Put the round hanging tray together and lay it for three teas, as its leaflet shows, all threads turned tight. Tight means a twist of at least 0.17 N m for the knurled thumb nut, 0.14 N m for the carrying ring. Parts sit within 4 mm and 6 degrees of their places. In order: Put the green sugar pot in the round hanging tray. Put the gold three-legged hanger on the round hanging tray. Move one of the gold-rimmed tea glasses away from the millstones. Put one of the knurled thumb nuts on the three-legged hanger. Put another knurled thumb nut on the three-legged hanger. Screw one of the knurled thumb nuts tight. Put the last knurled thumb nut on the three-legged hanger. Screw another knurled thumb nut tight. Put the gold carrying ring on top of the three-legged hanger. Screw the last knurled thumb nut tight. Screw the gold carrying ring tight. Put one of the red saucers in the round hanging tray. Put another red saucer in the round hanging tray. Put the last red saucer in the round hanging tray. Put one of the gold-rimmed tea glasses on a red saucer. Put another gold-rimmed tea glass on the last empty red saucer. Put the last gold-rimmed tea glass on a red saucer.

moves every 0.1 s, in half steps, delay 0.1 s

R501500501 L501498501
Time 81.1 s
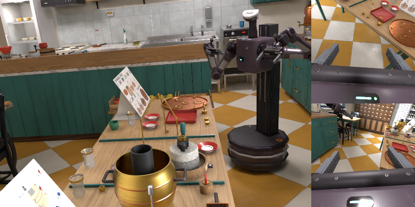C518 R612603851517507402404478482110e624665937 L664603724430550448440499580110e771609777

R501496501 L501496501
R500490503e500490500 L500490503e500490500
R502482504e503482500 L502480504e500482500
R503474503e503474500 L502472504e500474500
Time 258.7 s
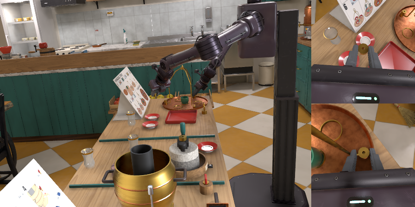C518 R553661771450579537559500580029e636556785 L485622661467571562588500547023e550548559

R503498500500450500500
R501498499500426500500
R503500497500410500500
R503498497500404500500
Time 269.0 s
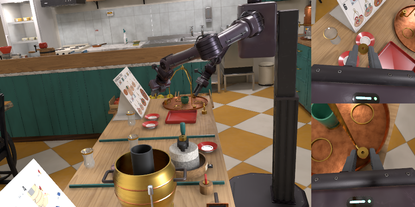C518 R553662771443579479465499594029e643548787 L486622661467571562588500547023e550548559

R503496497499418499500e436508498
R500496497500436500487
R500496497500464500500
hold
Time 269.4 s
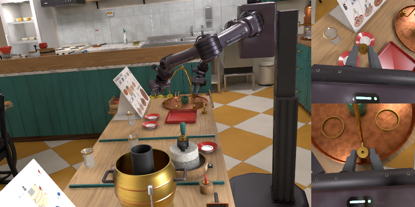C518 R553661771462579451421499561029e632549787 L485622661467571562588500547023e550549559

hold
R504498498501504499500
R503498497501524499500
R501498499500550500490
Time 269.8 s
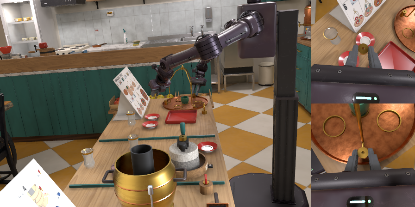C518 R553661771462579452422500562023e631549787 L485622661467571562588500547023e550548558

R501500499500574500500
R500500500500590500500
R500500500500598500500
R500500500500598500500
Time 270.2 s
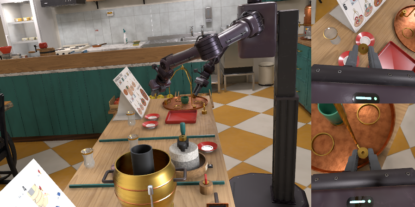C518 R553661771442579481469500595022e642548787 L486622661467571562588500547023e550548559

R500500500500598500500
R500498500499596501500
R500498500499582501500e460532493
R500498497499562501510
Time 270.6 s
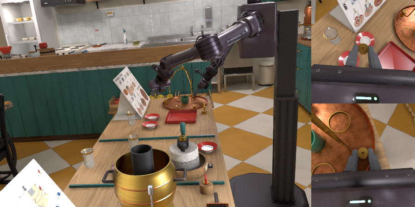C518 R553661772444579525540499592022e642552786 L485622661467571562588500547023e550549559

R500498497499536501507
hold
hold
hold
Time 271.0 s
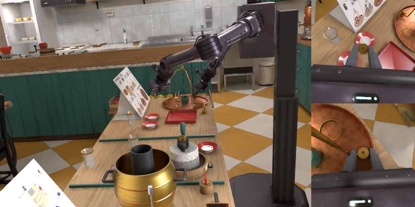C518 R553661771451579537560500580029e637555785 L485622661467571562588500547023e550549559

hold
R500498500500496500500
R500500500500476500500
R501500499500450500500
R503498500500426500500
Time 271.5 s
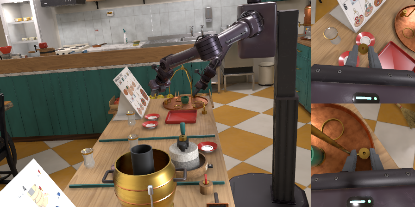C518 R553661771448579532553500585029e638554786 L485622661467571562588500547023e550549559

R501496499500410500500
R503498497499402501500
R503498497499400501500
R503498497500400500500
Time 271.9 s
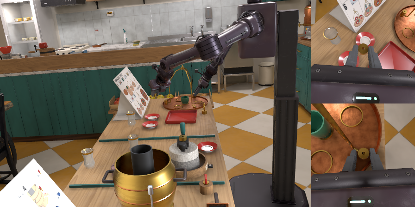C518 R553661771439579495492500600029e643548787 L486622661467571562588500547023e550549559

R501498496500404500500
R501496496500418500500
R503496497499438499487e436506495
R503496497499466499500
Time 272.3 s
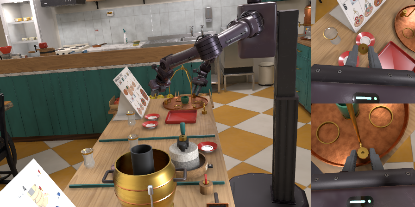C518 R553662771456579457430499571029e636549787 L485622661467571562588500547023e550549559

hold
R504498498500498500500
hold
R501498499
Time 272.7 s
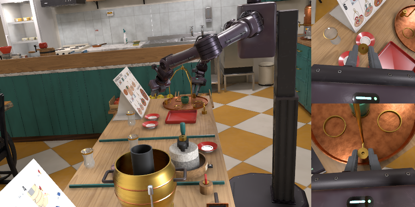C518 R553661771464579450420500559023e631549787 L485622661467571562588500547023e550548558

R501498499500504500500
R501498499500526500500
R501500499500550500492
R501500499500574500500
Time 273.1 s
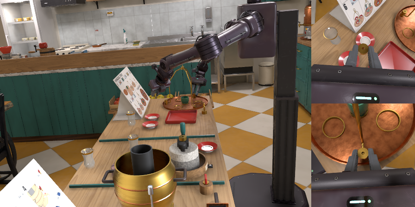C518 R553661771460579454425500566023e633549787 L485622661467571562588500547023e550548558

R501500499500590500500
R500500500500596500500
R500500500500598500500
R500500500500598500500
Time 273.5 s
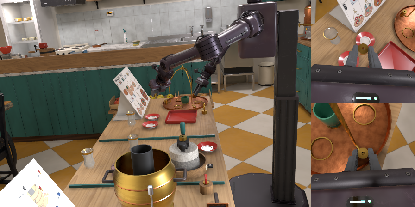C518 R553661771440579487479499598023e643548787 L486622661467571562588500547023e550549559

R501500499499594499500e469526496
R500500497499580501500
R500498497499562501510
R498498496499536501507
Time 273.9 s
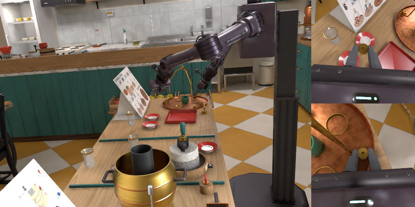C518 R553661772446579529546499589023e639553786 L485622661467571562588500547023e550548559

hold
hold
hold
hold
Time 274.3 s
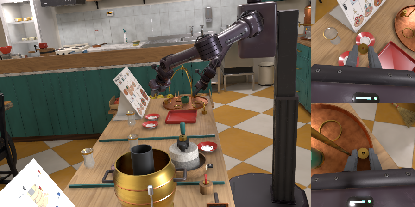C518 R553661772451579537560500580030e637556785 L486622661467571562588500547023e550548559

R503500500
hold
hold
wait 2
R503498500500476500500
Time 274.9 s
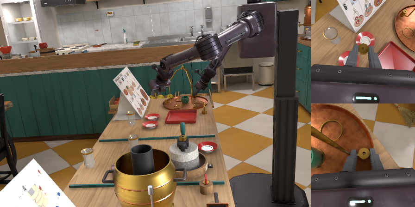C518 R553661772450579537559500580030e637556785 L485622661467571562588500547023e550548559

R503498500500448500500
R503498500500424500500
R503498497500408500500
R503498497500402500500
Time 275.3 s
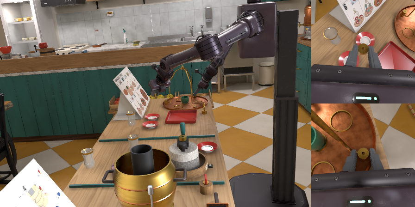C518 R553661772440579512520499598030e641551787 L486622661467571562588500547023e550548559

R503498497499402499500
R501496496497402500500
R501496496497404500500
R503496497500418500500
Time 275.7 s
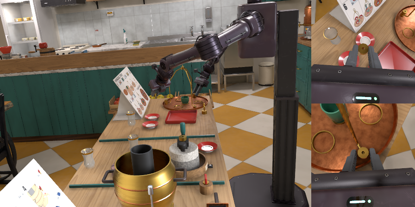C518 R554662771448579468448500586030e642548787 L485622661467571562588500547023e550548559

R503496497500436500487
R503496497500464500500
hold
hold
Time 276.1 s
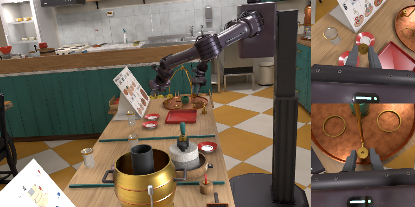C518 R554661771463579451420500559030e632550787 L485622661467571562588500547023e550548559

R501498499
hold
R501498499500504500500
R501500499500524500500
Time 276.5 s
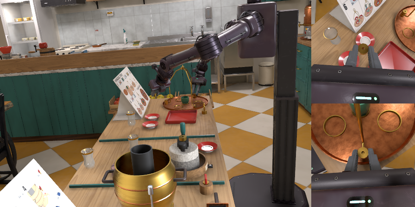C518 R554661771463579451420500560023e632550787 L485622661467571562588500547023e550548558

R501500499500550500492e537492504
R501500499500574500500
R500500500500590500500
R500500500500596500500
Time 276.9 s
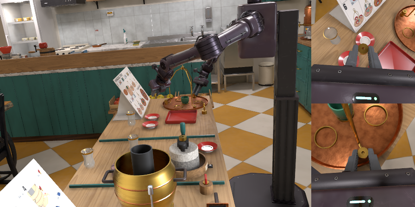C518 R554661771446579471453499588023e640548787 L486622661467571562588500547023e550549559

R500500500499598499500
R499500499497598500500
R499500499499596501500
R500500497499582501500
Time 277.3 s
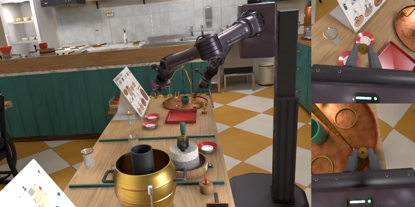C518 R554661772441579516525499597022e643550787 L485622661467571562588500547023e550549559

R500500497499562501510e461530492
R500498497499534501507
hold
hold
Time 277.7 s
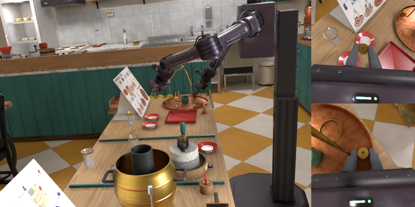C518 R553661772451579537560500580032e637555786 L485622661467571562588500547023e550548559

R501500499500496500500
R501500499500476500500
R500498500500450500500
R500498500500426500500
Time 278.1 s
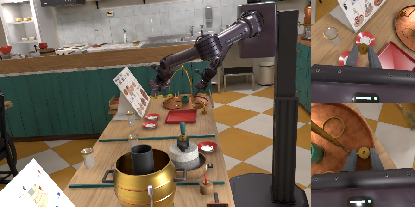C518 R553661771447579530549500587029e638554786 L485622661467571562588500547023e550548559

R503498497500410500500
R503498497499402501500
R503498497499400501500
R504498496499400499500
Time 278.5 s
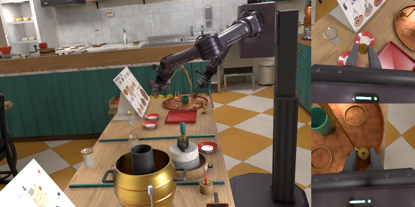C518 R553661772440579490483499598029e644548787 L486622661467571562588500547023e550548559

R504498496499404499500
R503496497497418500500
R503496497500438500487e438510497
R501496496500466500500
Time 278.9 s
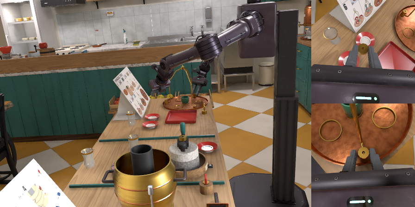C518 R554661771459579454426500567029e636549787 L485622661467571562588500547023e550548559

hold
hold
R503498500500500500500
hold
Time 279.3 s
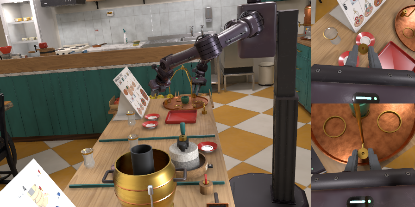C518 R554661771463579451420500560023e631550787 L485622661467571562588500547023e550548558

R503498500500504500500
R501500499500524500500
R501500499501550499492
R500500500501574499500
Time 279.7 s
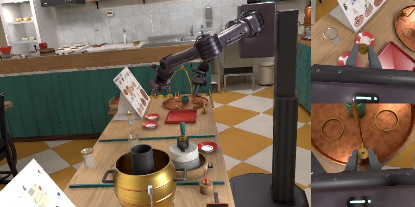C518 R554661771457579456428500570023e634549787 L485622661467571562588500547023e550548559

R501500501500590500500
R500500500500596500500
R500500500500598500500
R500500500499598501500e483516498
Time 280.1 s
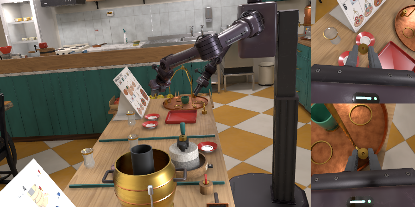C518 R553661772439579493488499599023e644548787 L486622661467571562588500547023e550548559

R500500497499594501500
R500500497499582501500
R498500496499562501510
R498498496499534501507
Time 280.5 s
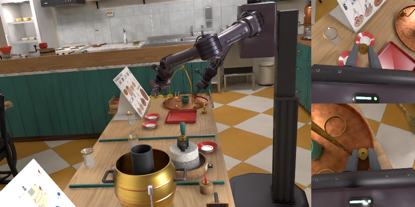C518 R554661772448579532551499586022e639553786 L485622661467571562588500547023e550548559

R498498496499512501500
hold
hold
hold
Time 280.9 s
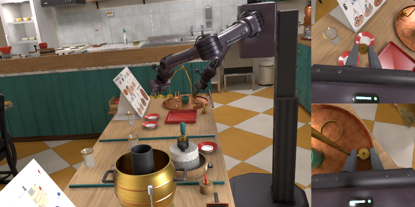C518 R553661772451579537560500580029e637555785 L485622661467571562588500547023e550548559

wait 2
R503500500500470500500
R504502498499438499500
R503500500499412501500
R501498499499396501500
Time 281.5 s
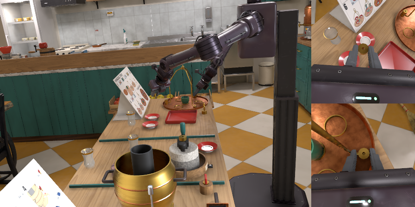C518 R554662772444579525540500592029e640552786 L485622661467571562588500547023e550548559

R504496498499404501500
R503496497499426501483
R503496497500458500500
R501496499500486500500
